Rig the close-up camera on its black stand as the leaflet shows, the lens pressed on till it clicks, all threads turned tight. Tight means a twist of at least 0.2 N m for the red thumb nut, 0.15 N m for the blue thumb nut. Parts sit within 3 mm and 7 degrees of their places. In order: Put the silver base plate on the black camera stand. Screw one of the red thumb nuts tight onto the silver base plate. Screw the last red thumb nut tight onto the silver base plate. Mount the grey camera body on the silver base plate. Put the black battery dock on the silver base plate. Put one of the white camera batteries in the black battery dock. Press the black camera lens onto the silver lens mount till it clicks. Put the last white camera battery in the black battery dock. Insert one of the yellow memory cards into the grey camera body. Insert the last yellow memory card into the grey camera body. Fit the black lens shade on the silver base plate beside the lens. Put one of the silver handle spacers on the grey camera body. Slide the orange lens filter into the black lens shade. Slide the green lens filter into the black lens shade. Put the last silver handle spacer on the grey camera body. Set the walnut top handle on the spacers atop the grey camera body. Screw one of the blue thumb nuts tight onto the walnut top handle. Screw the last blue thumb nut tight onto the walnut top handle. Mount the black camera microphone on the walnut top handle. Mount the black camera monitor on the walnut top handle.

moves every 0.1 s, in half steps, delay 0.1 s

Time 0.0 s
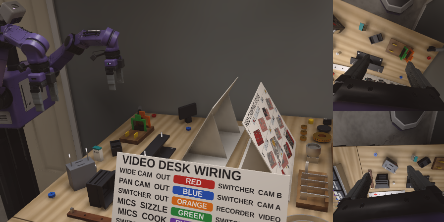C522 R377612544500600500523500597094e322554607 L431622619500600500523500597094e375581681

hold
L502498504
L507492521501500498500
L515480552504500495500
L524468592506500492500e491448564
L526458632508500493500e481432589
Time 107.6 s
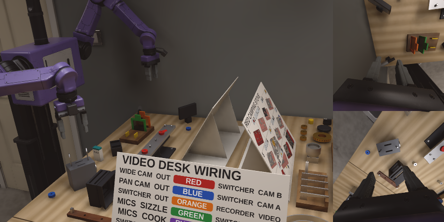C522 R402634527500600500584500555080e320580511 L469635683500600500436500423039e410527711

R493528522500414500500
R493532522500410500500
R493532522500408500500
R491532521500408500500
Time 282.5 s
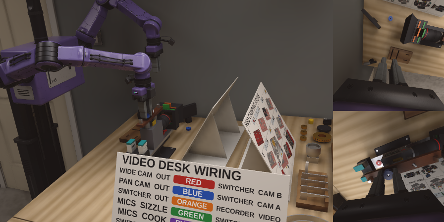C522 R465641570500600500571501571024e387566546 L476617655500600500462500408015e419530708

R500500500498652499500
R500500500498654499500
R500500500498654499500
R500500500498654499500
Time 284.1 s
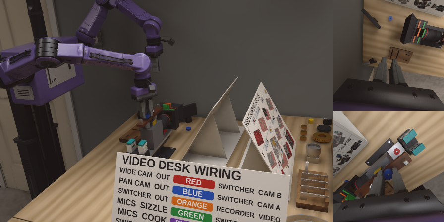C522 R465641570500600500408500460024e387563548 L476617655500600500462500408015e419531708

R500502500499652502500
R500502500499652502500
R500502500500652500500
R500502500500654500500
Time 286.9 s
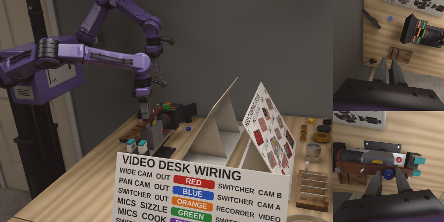C522 R465641570500600499501499400036e388564548 L476617655500600500462500408015e419530708

R500498500502348501500
R500498500502348501500
R500498500502348501500
R500500500500346500500
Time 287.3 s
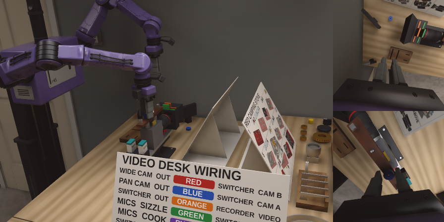C522 R465641570500600500584500446036e387565546 L476617655500600500462500408015e420530708

R500500500500346500500
R499500502502348501500
R500500500502348501500
R500500500502348501500
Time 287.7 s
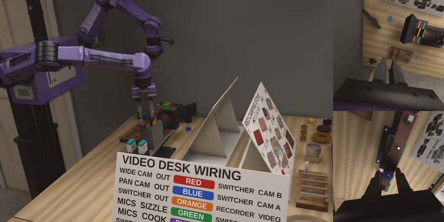C522 R465641570500600500595500530036e387566546 L476617655500600500462500408015e419530708

R500500500500346500500
R500500500500354500500
R500500500500396500500
R500500500500444500500
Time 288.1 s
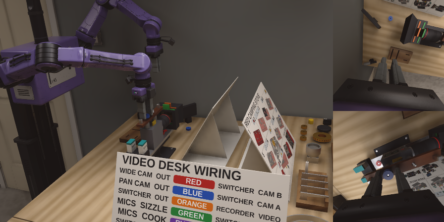C522 R465641570500600500543500590036e387567545 L476617655500600500462500408015e419530708

hold
hold
hold
R498500499500548500464e501492506
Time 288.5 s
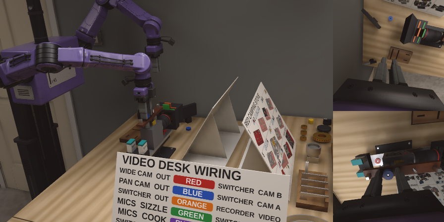C522 R465641570500600500535500594036e387567545 L477617655500600500462500408015e419530708

R498498499500598500500
R499498502500638500500
R499498502500650500500
R499500502498652499500
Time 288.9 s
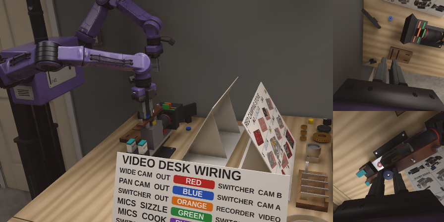C522 R465641570500600500584500554025e387566546 L477617655500600500462500408015e419531708

R499500502498652499500
R500500500498652499500
R499500502500652500500
R499500502500654500500
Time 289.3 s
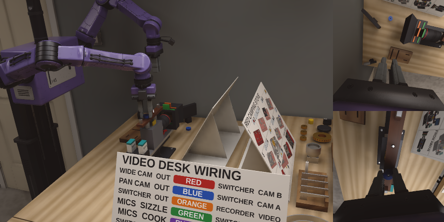C522 R465641570500600499598500481025e387566546 L476617655500600500462500408015e419531708

R500500500500654500500
R500500500498652499500e501492506
R500500500498652499500
R500500500498652499500
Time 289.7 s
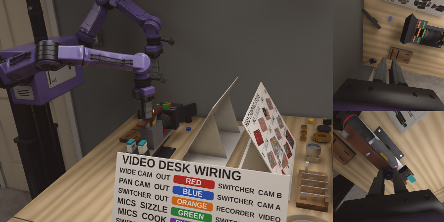C522 R465641570499600500538500407025e388565547 L476617655500600500462500408015e419530708

R500500500498652499500
R500500500498652499500
R500500500498652499500
R500500500498654499500e501490508
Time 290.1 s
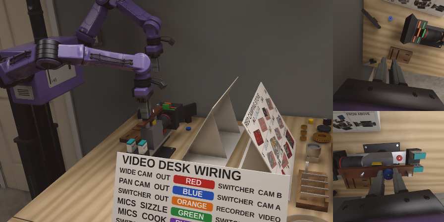C522 R465641570500600500453500412025e387564547 L476617655500600500462500408015e420530708

R500500500498654499500
R500500500497654500500
R500500500499652502500
R500500500500652500500
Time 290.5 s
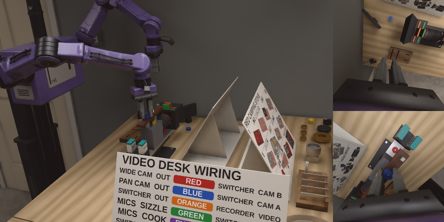C522 R465641570500600500402500480025e388563548 L476617655500600500462500408015e419530708

R500500500500652500500
R500500500498652499500
R500500500500652500500e501488511
R500500500500652500500
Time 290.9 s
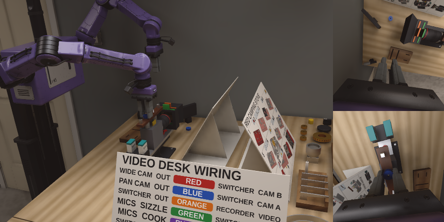C522 R465641570500600499422500562025e388562549 L477617655500600500462500408015e419530708

R500500500500644500500
R500500500500604500500
R500500500500558500500
hold
